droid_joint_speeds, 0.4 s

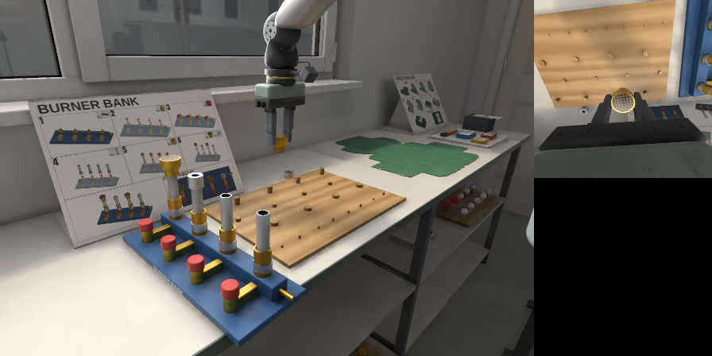R joints 50 43 -12 85 10 53 6, 356 -501 178, 0 0 -100, 94 34 0, 39. Torso joints 544. Base. Camera 655 156 358, -35 -86 -36, -93 37 1

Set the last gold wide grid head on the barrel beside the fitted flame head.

[-0.47, -0.13, 0.00, 0.17, -0.02, -0.04, 0.46, 0.74, 0.000, 0.000, 0.000, 0.000]
